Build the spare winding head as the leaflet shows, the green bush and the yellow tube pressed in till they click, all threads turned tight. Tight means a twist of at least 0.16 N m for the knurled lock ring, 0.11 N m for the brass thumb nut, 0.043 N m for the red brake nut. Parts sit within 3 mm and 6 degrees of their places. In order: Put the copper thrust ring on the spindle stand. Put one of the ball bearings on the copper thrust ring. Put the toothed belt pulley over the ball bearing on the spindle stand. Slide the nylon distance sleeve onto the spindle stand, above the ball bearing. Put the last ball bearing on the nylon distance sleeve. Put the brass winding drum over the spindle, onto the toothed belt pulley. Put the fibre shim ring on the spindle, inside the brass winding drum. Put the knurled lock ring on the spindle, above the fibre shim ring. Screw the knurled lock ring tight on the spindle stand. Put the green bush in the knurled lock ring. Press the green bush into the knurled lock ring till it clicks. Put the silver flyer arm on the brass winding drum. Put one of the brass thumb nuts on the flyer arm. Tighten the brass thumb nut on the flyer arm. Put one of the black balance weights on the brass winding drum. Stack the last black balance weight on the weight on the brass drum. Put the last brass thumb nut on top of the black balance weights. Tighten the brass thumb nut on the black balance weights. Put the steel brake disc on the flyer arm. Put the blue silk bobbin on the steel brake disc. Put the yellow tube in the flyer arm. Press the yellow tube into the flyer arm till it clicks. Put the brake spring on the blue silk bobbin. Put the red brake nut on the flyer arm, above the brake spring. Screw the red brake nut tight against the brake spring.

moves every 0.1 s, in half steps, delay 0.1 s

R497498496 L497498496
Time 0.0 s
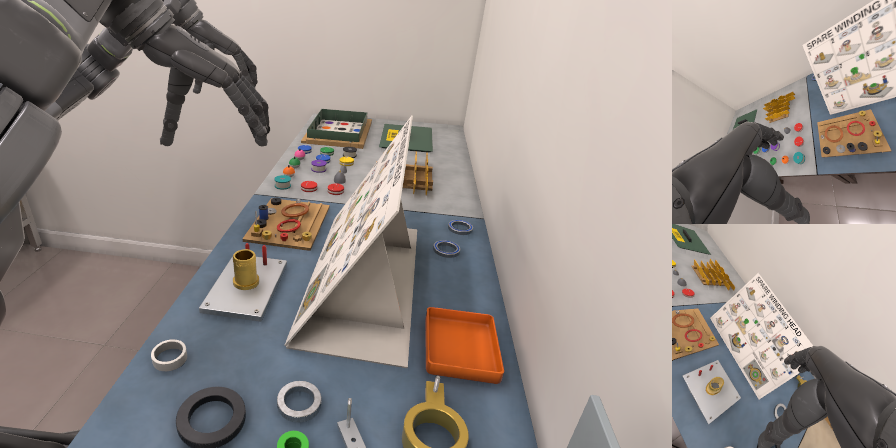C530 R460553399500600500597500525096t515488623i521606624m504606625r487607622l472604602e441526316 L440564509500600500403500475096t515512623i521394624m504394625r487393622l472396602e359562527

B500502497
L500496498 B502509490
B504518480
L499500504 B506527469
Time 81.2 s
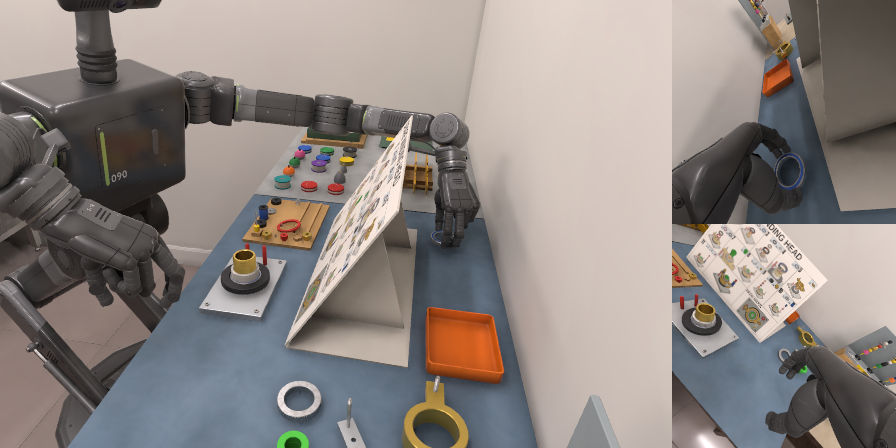C530 R439593365500600500600500510057t515511624i524582626m506583625r490541566l479539560e342567345 L561627464500600498492502600050t515490624i524425626m506424625r490458557l478459551e499584533

L486490556500526500500
L483490562500528500500
L482490568500532500500
L481492575500534500500
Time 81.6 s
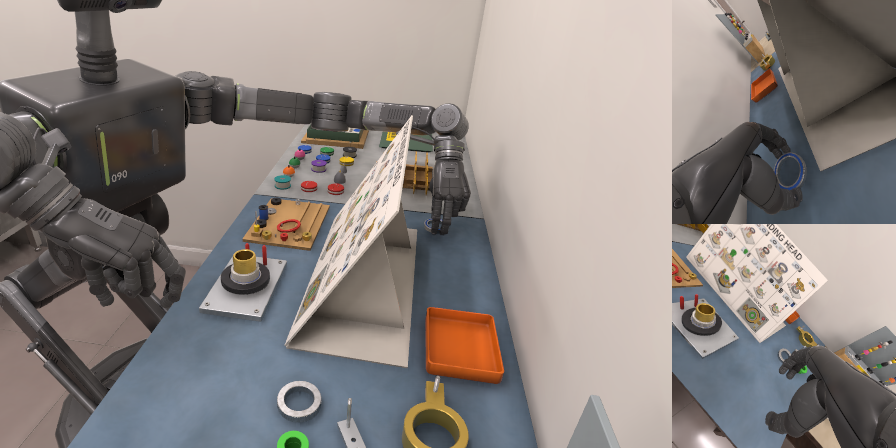C530 R439593365500600500600500510057t515511624i524582626m506583625r490541566l479539560e342567345 L559625475500600498510502600050t515490624i524425625m506424625r490458556l478459551e498584538

L478492579500538502500
L473492584500538502500
L465488584500540500500e490488536
L452484580502536500500
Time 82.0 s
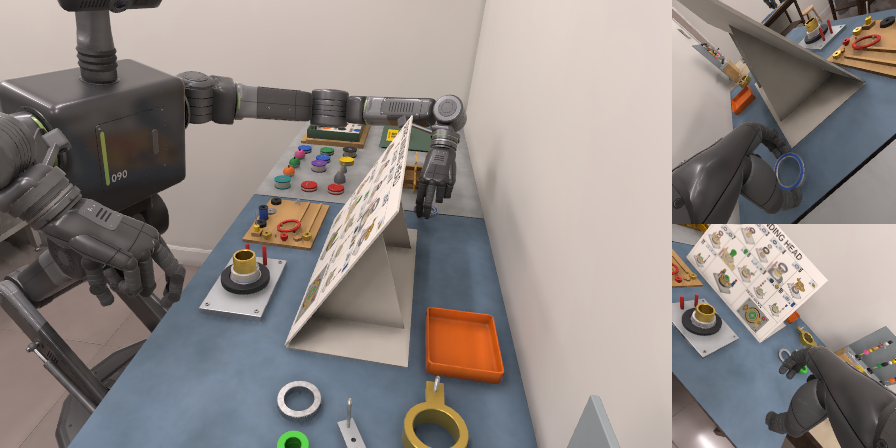C530 R439594365500600500600500510057t515511624i524582626m506583625r490541566l479539560e342567345 L554624491500600498535502594050t515490624i524425625m506424625r490458556l478459551e497583544

L436476573502534500500
L420472553500526502500
L408470531500516502500
L401468506
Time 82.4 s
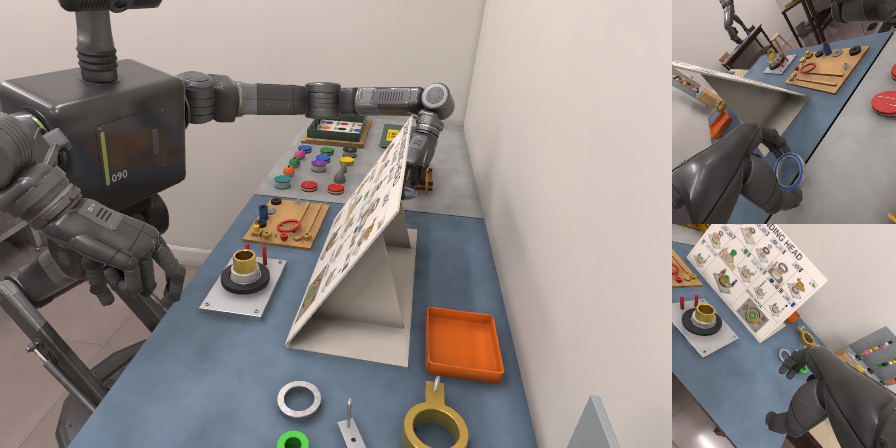C530 R439593366500600500600500510057t515511624i524582626m506583625r490541566l479539560e342567345 L543620506500600499556501583050t515490624i524425625m506424625r490458556l478459551e492582557

L400466486500496500500
L403466471500490502500
L404466463500486502500e466480545
L404470457500484502500
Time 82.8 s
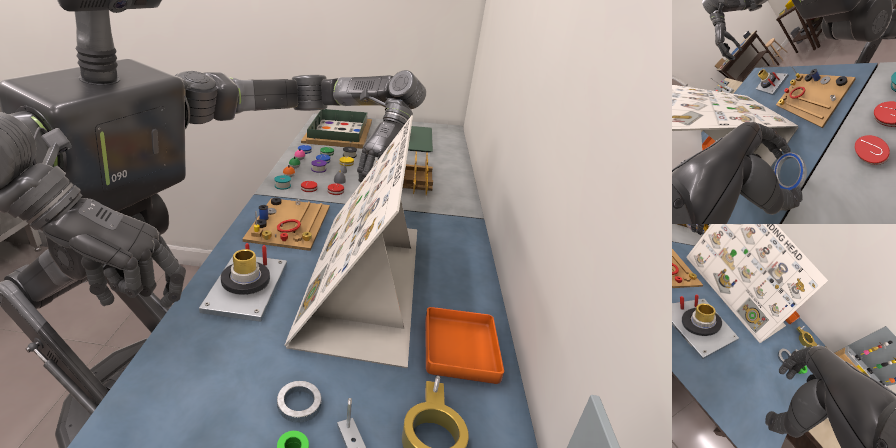C530 R439593366500600500600500510057t515511624i524582626m506583625r490541566l479539560e342567345 L523614505500600499556501583050t515490624i524425625m506424625r490458556l478459551e483580572

L407470450500482500500
L414472441498480500500
L424476431498478500500
L434482421498478502500t499489499i500504499r500499500
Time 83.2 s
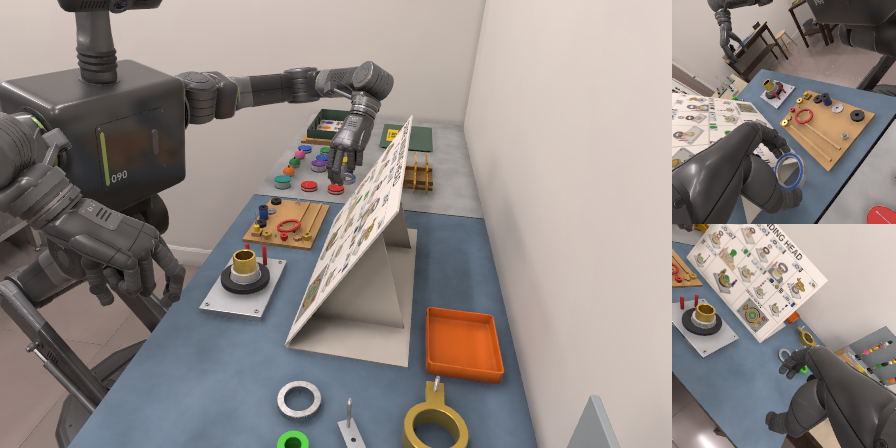C530 R439593366500600500600500510057t515511624i524582626m506583625r490541566l479539560e343567345 L504608495500600500546500589050t515490624i524425625m506424625r490458556l478459551e478577578

L445486411500478502500
L450488406500478500500e540500454
Re498494500 L450490408500478500500e541498450
L449490410498476500500e542496439
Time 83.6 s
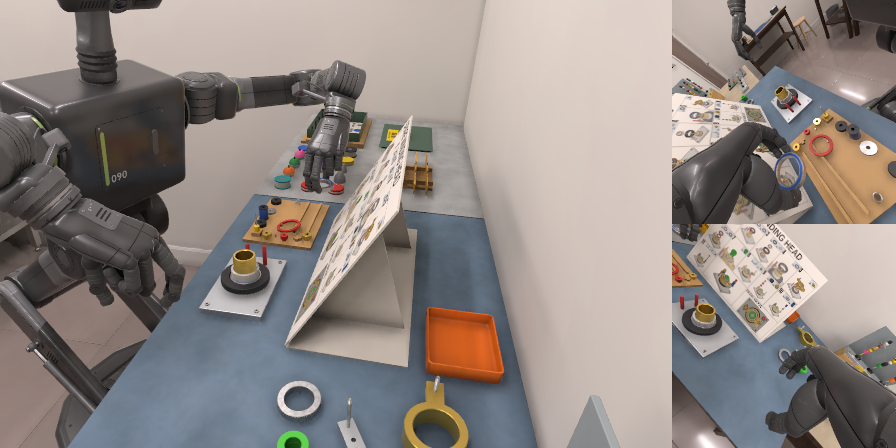C530 R439594366500600499600500510057t515511624i524582626m506583625r490541566l479539560e343567345 L492606478500600500531500595050t514489624i524425625m506424625r490457556l478459551e484578571

L445492411498476500500t502490500
L445494413500472500500
L447498412500468500500
L449500412498464500500
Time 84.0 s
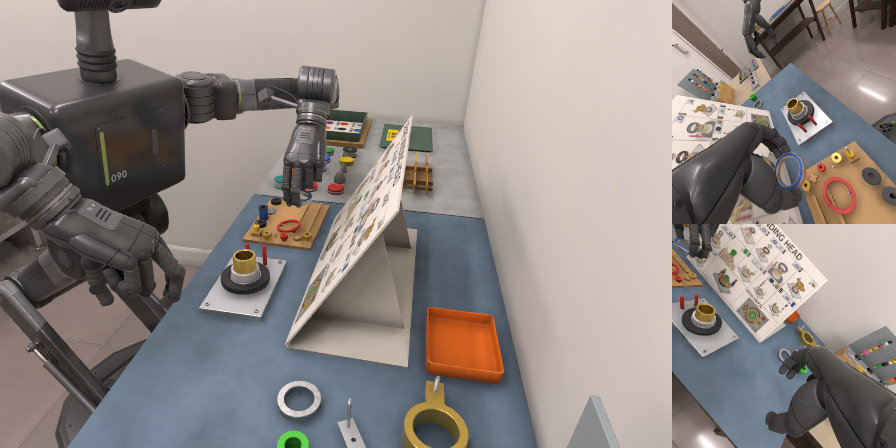C530 R439594365500600499600500510057t515511624i524582626m506583625r490541566l479539560e342567345 L481604459500600500515500599050t515489624i524425625m506424625r490457556l478459551e492577557

L454504415498464500500
L459504422500464500500
L463506432500466500500e518482401
L468506439498468500500
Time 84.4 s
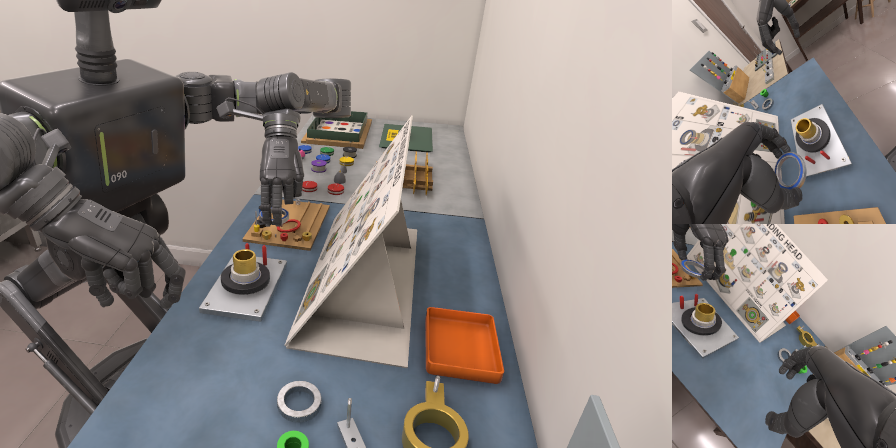C530 R439594365500600500600500510057t515511624i524582626m506583625r490541566l479539560e342567345 L472605441500600500490500599050t515489624i524425625m506424625r490457556l478459551e499576536

L472506446498472500500
L475506454500476500500
L478506459500478498500
L481508465500482498500
